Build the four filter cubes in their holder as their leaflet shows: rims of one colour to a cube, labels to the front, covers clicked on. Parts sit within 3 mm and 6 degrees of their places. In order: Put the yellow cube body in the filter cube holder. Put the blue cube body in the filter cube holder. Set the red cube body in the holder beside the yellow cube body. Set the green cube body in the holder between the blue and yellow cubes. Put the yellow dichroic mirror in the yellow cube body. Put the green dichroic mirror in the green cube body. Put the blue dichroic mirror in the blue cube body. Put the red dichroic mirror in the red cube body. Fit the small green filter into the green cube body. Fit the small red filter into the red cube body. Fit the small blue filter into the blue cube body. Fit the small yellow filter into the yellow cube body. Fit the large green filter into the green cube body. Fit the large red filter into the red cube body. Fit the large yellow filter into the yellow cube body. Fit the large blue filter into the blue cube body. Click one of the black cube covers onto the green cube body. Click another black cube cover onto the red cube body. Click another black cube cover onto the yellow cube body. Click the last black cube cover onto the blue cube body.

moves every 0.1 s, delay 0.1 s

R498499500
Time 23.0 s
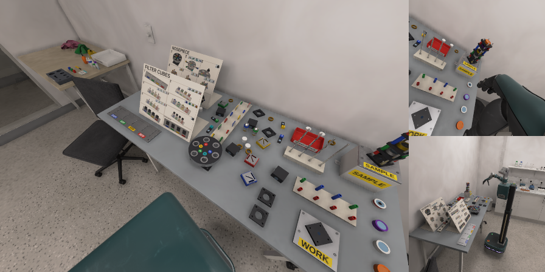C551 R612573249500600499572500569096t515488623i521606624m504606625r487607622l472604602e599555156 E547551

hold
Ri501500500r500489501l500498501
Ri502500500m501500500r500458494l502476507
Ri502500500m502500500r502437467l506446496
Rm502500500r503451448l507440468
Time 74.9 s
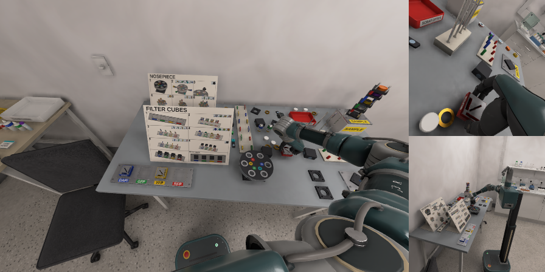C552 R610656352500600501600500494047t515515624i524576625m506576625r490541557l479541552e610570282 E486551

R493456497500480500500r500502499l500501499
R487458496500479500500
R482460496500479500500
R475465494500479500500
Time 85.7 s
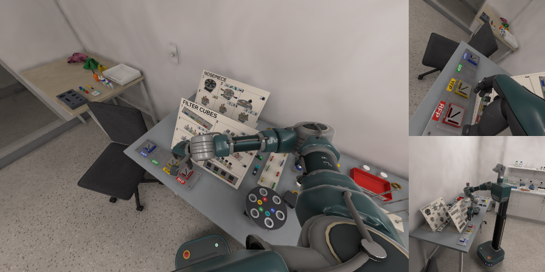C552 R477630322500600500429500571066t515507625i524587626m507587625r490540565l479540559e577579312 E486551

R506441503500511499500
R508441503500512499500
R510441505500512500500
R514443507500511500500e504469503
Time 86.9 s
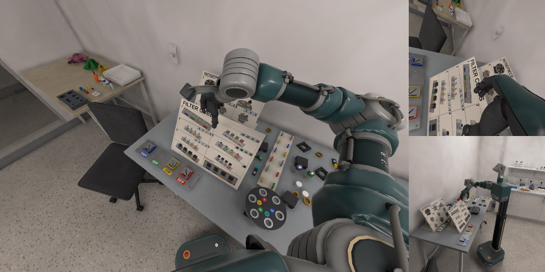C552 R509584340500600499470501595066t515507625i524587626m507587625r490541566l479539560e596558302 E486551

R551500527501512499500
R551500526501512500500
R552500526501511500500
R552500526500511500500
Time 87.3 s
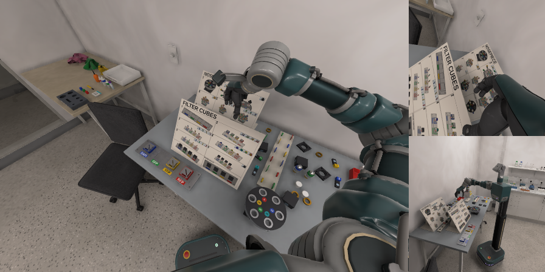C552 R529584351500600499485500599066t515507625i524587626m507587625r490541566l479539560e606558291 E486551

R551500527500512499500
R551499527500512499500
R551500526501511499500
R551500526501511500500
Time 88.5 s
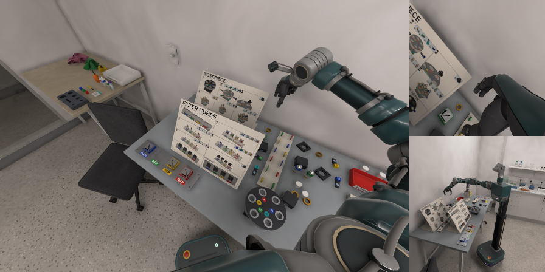C552 R583602380499600499532501595066t515507625i524587626m507587625r490541566l479539560e611560282 E486551

R508557504501512499500
R506558502501512500500
R504559501500511500500
R503557500500511500500
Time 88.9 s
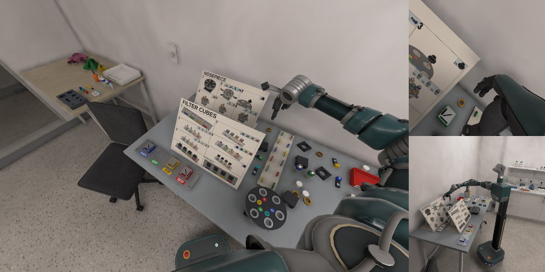C552 R587624382499600500547500588066t515507625i524587626m507587625r490541566l479539560e609565285 E486551

R501555499501511499500
R500549499501510499500
R499540499501508500500e488514513
R499526499500505500500e491509509
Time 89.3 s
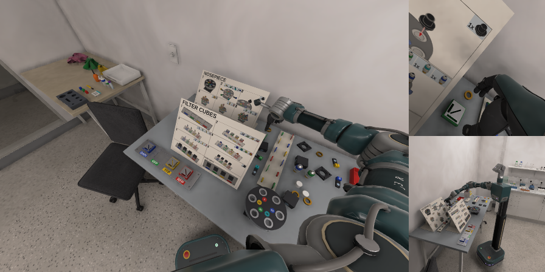C552 R588646383500600500559500581066t515507625i524587626m507587625r490541566l479539560e604572290 E486551

R499512498
hold
R500499498
hold
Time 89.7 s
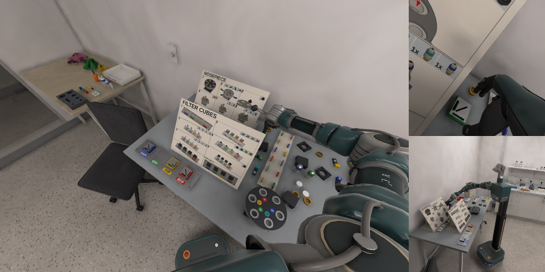C552 R588651382500600500561500579066t515507625i524587626m507587625r490541566l479539560e603573291 E486551

R499500500
R497507502
R496516505
R496523504
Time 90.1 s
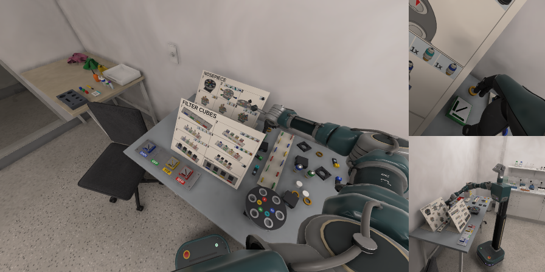C552 R588653383500600500561500579066t515507625i524587626m507587625r490541566l479539560e602575292 E486551

R497523503
R498520500
R499516498
R499511498
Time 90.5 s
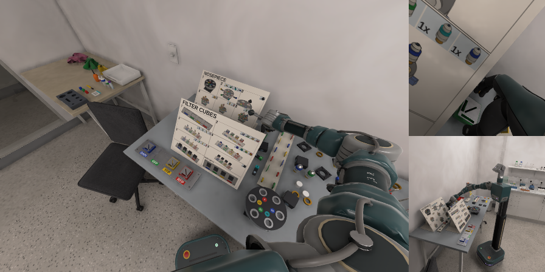C552 R587662385500600500561500579066t515507625i524587626m507587625r490541566l479539560e598579294 E486551

R499506498
R499502499
hold
hold
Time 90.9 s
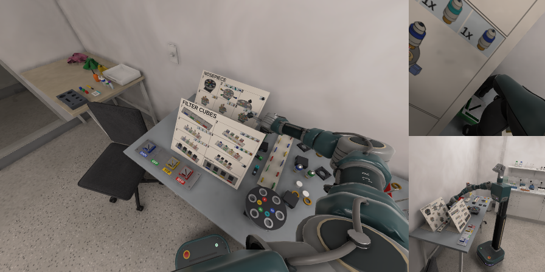C552 R587665385500600500561500579066t515507625i524587626m507587625r490541566l479539560e598580294 E486551

hold
Rt500504500i500496500m500495500
hold
Rt500504500i500496500m500495500
Rt500504500i500496500m500495500
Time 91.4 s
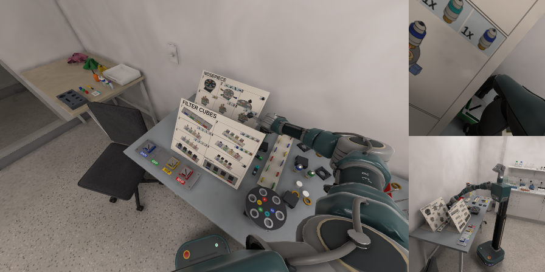C552 R587665385500600500561500579058t515510625i524583626m507582625r490541566l479539560e598580294 E486551

Ri500495500m500495500
Rt500504500i500495500m500495500
Rt500504500i500495500m500495500
Rt500499500i500494500m499500500
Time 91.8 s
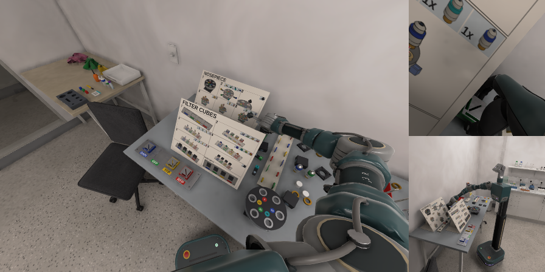C552 R587664385500600500561500579050t515513625i524578626m507577626r490541566l479539560e598580294 E486551

Rt500504499i500498499m500498499
Rt501514498i499495499m500494498r500500498l500501498
Rt502524496i499491498m500489497r500500497l501500497
Rt502525495i499488498m499488497l501501497
Rt501526495i499487498m499487497r500500497l501501497
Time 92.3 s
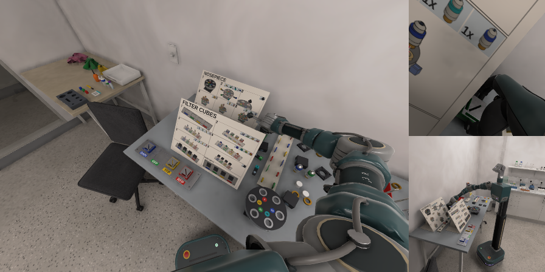C552 R587665385500600500561500579047t515515624i524577625m506576625r490540564l479539557e598580294 E486551

Rr500500497
Ri499487498m500487497r500500497l500500498
Rr500500497l500500498
hold
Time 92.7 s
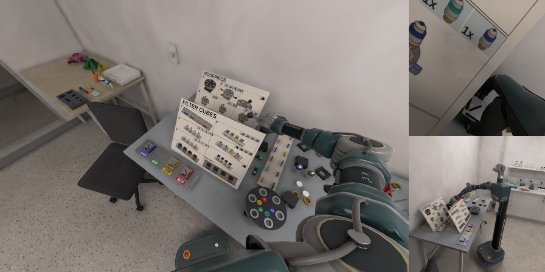C552 R587665385500600500561500579047t515514624i524576625m506576625r490540560l479540554e598580294 E486551

Rt502526495r500501497l500501498
hold
R500492499
R500479499r499501499l500501499
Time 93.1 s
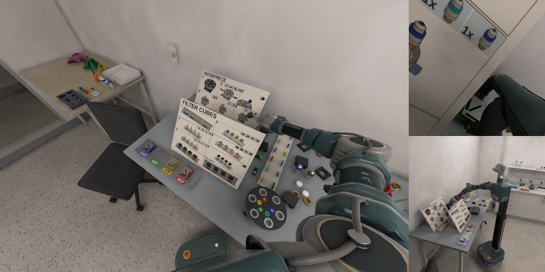C552 R587665385500600500561500579047t515514624i524576625m506576625r491541557l479541552e598580294 E486551

R500463499501498500500
R499451498501494500500
R499443498500491500500r500501499e516474490
R498440498500490500500
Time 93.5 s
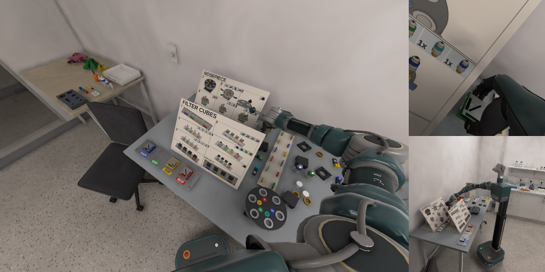C552 R587650384500600501557499582047t515514624i524576625m506576625r490542557l478542551e604572290 E486551

R497438497500490500500
R496438496500490500500
R495438495499490500500
R494439494499490500500
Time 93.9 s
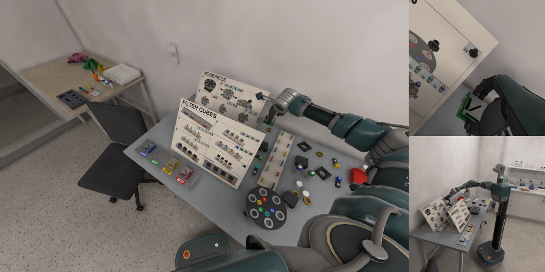C552 R586625384500600501546499589047t515514624i524576625m506576625r490543556l478542551e609563285 E486551

R491439492500490500500
R489440490500490500500
R486442486500490500500
R482444483500490501500
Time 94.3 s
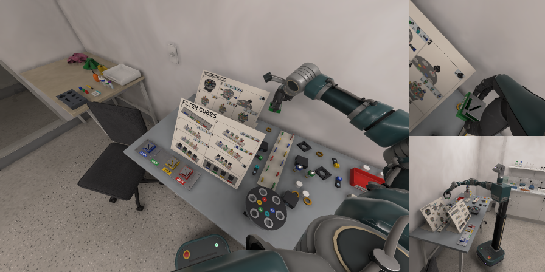C552 R583602381500600501533499594047t515514624i524576625m506576625r490543556l478542551e611558282 E486551

R476451477500490501500
R468462470499490500500
R460477464499490500500
R455489461500490500500
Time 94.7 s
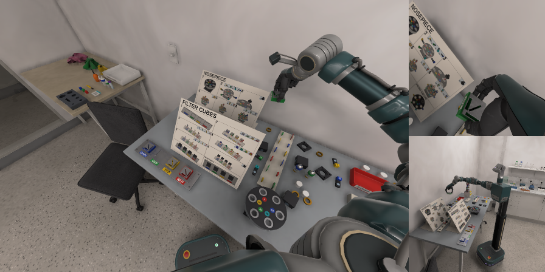C552 R572584371500600501519499598047t515514624i524576625m506576625r490543556l478542551e613556279 E486551

R453497461500490500500
R451500462499490500500e502496499
R449500465499490501500
R447500467500489501500
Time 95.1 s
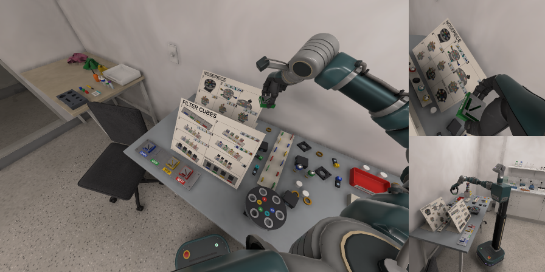C552 R554583356500600501505499600047t515514624i524576625m506576625r490543556l478542551e613555279 E486551

R445500470500489500500
R444499472499490500500
R442499476499490500500e480502533
R441499478500490500500e476501535
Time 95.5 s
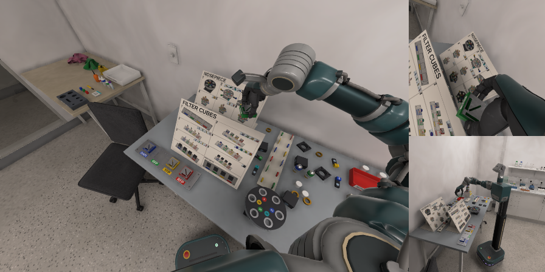C552 R533584345500600500491500600047t515514624i524576625m506576625r490543556l478542551e607557290 E486551

R440499482500490500500e471500538
R440498485500490501500
R439499488500490500500
R439499491500490500500
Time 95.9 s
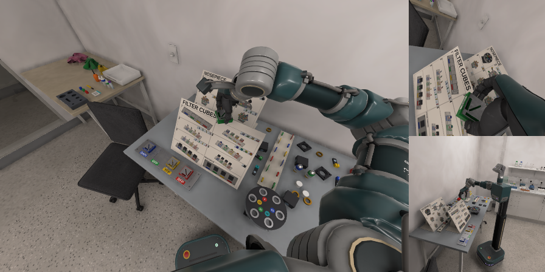C552 R510583339500600501477499597047t515514624i524576625m506576625r490543556l478542551e592556306 E486551

R438499495500490500500
R439499498499490501500
R439499501500489500500t503526495m499487496e452498525
R440499504500489500500
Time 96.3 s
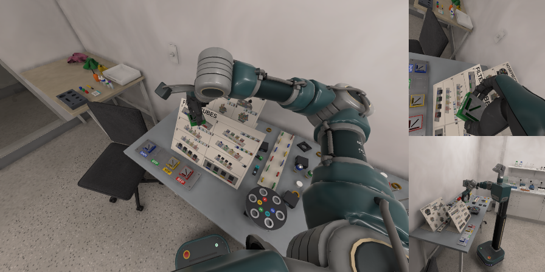C552 R486583337500600499464500593047t515514624i524576625m506576625r490543556l478542551e572557319 E486551

R440499506501490500500
R440501509500490501500
R443506511501490501500
R447518512500490500500
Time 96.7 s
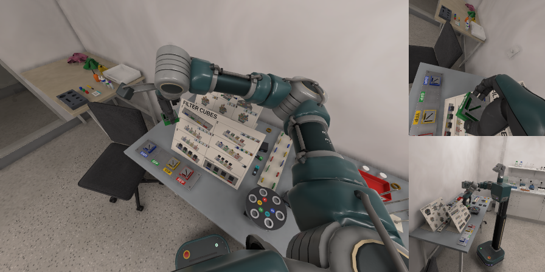C552 R462584341500600500451500587047t516514624i524576625m506576625r490543556l478542551e552557325 E486551

R456533510501490500500
R465545508501490501500e480523500
R476553505501490501500e490527498
R482557504500490501500e493528497
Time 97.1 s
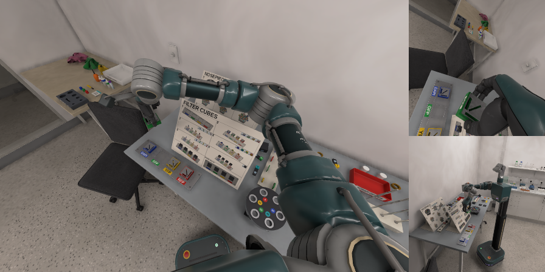C552 R446597345500600500439500579047t516514624i524576625m506576625r490543556l478542551e542565325 E486551

R487559503500490501500
R490560502501490501500
R493561501501490500500
R495561500500490500500
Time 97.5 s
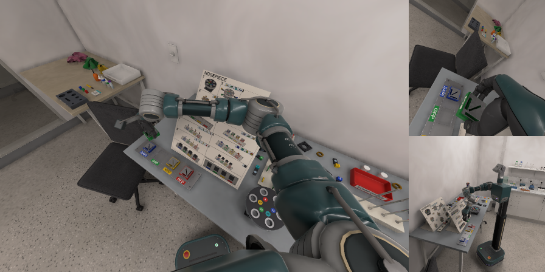C552 R441620346500600500429500570047t516514624i524576625m506575625r490543556l478542551e540576323 E486551

R496560500500490500500t501526495m500487496e499526491
R498558500501490501500e497523492
R499552499501491501500
R500543498500493500500
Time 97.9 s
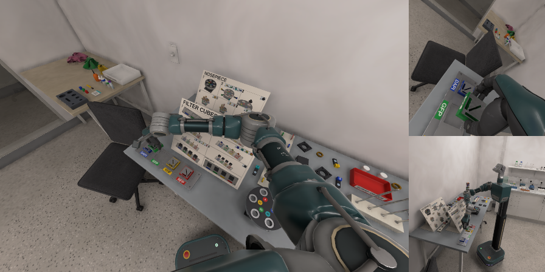C552 R439644347500600500420500560047t516514624i524576625m506575625r490543556l478542551e540586320 E486551

R500528499500495500500
R500513499
R500503499
hold
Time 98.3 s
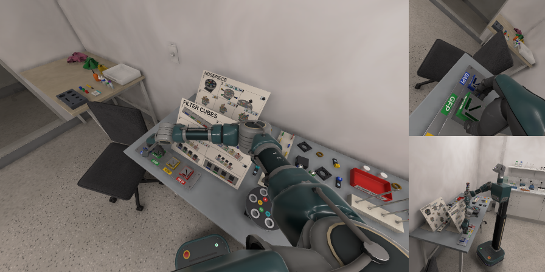C552 R439654347500600500416500555047t516514624i524576625m506575625r490543556l478542551e539589318 E486551

hold
R500502500503500500500
R500506502504499500500
R500510502504498500500t500526495
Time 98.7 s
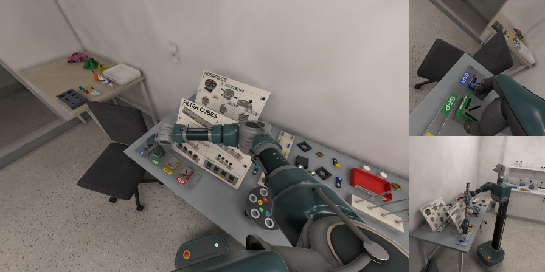C552 R439654347500600502416499555047t516514624i524576625m506575625r490543556l478542551e539590318 E486551

R500512502504499500500
R500513499504499501500
R499512498503500501500
R499509499502500500500
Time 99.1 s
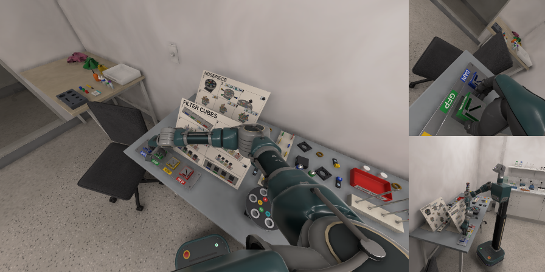C552 R439659348499600507415495553047t515514624i524576625m506576625r490543556l478542551e539593316 E486551

R499506499
R500503498
R500501496
R500500495
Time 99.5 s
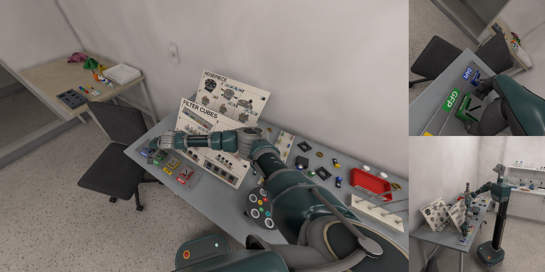C552 R439662348499600508415495553047t515514624i524576625m506576625r490543556l478542551e539594316 E486551

R500500496499500500500
R500501498497500499500
R500501500495500499500
R499501500495500499500
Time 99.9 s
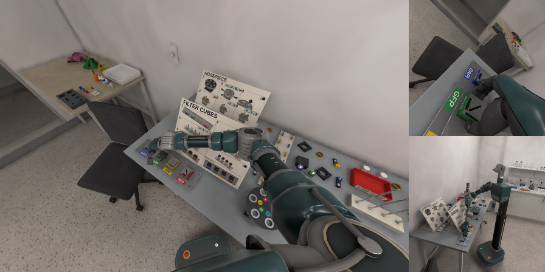C552 R439662348500600505416497554047t515515624i524576625m506576625r490543556l478542551e538594316 E486551

R499500500496500499500
hold
hold
hold
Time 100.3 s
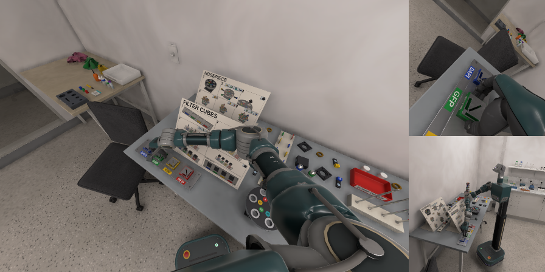C552 R439662348501600501416500554047t515515624i524576625m506576625r490543556l478542551e537593316 E486551

hold
hold
R500500498
hold
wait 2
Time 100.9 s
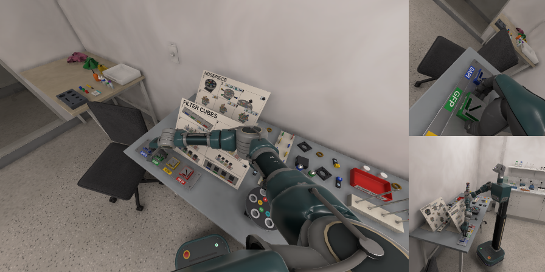C552 R439663348501600501416500554047t515515624i524576625m506576625r490543556l478542551e537593316 E486551

R500500498t501513498i499494499m500493498
Rt500499500i500499500m500499500
Ri500501500m500501500
Rt500499500i500501500m500501500
Rt500498500i500502500m500502500
R500500499t500497500i500502500m500502500
Rt500493500i500509500m500509500r500499502l500498502
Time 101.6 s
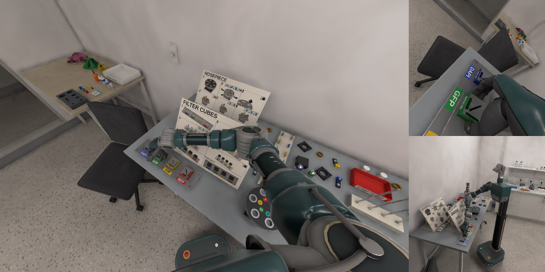C552 R439663348501600501416500554053t515512624i524579625m506579625r490543556l478542551e537593316 E486551

Ri500508500r500498506l501498503
Rt500497500l500498506
Ri500501500
R499495499r500500502l500500504
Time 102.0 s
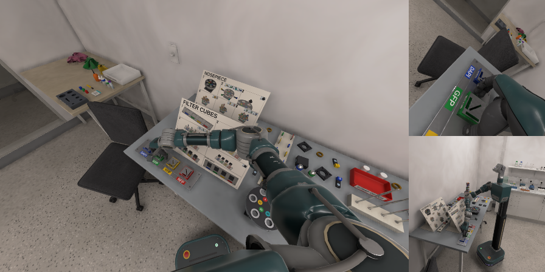C552 R440663348501600501416500554066t515506624i524587626m506587625r490541562l478539556e537593316 E486551

R499487499r500500502e501491505
R499478499r500500502
R500471499r500500502l501500501
R499470498r500500502
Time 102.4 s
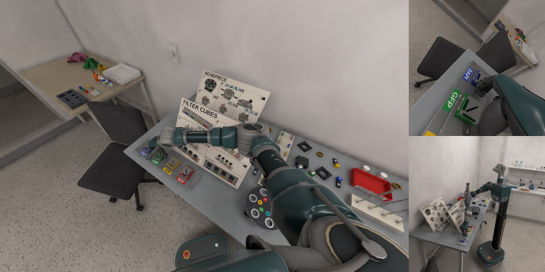C552 R440657348501600501416500554066t515506624i524587626m506587625r490541564l478539559e539589318 E486551

R499473498
R499482498
hold
R500498499
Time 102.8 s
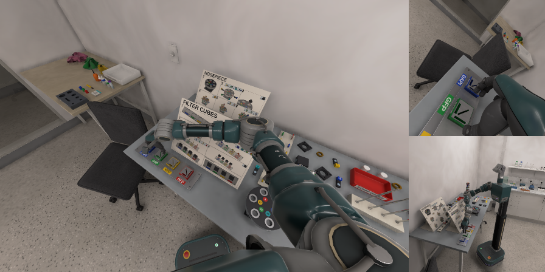C552 R439648348501600501416500554066t515506624i524587626m506587625r490541566l479539559e540586320 E486551

hold
hold
Ri500501500m500499500
Rt500496501i498506501m499487496
Rt500489500i495512500m499466480
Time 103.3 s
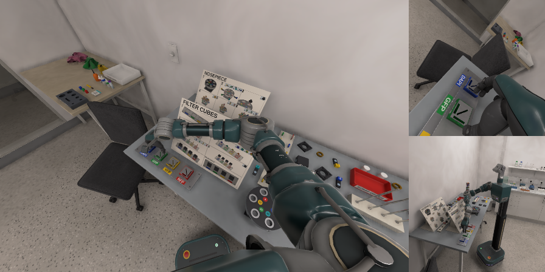C552 R440647348501600501416500554066t515506624i524588626m506586625r490541566l479539559e540586320 E486551

Rt500485499i493515498m500461462
Rt501487498i494511497m501474460
Rm501490475
hold
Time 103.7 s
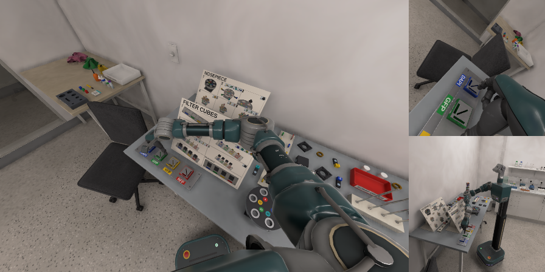C552 R440647348501600501416500554070t515490624i516604624m506544583r490541566l479539559e540586320 E486551

Rm500499494
Rt500499500m500500495
R499496499t500508501i500489502
R499484499500502500500t500514501i500484500
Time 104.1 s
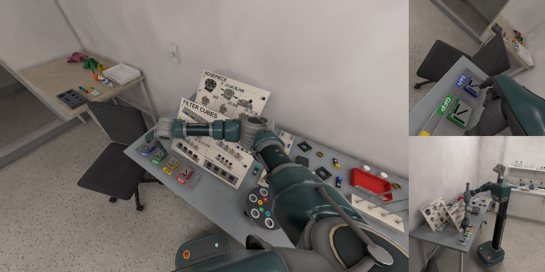C552 R440647348501600501416500554071t515488623i515605623m506543575r490541566l479539559e540586320 E486551

R500470499500505500500t500515499i500483494e501485505
R500456499500508500500t500511494i500486486e502478507
R501447499500509500500t500511487i501488485e502475508
R503442499500509500500t500511485i501492490e502474508
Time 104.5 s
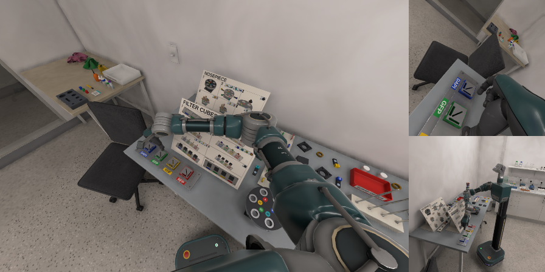C552 R440635348501600501420500560041t516507620i516581614m506543574r490541566l479539559e541579322 E486551

R505441500500509500500t500510488i500497496e503473507
R507440500500510500500t500505494i500498499e503472506
R509441500500510500500t500502498i500499500e502471505
R512442501499509499500t500503500i500498500e506470504
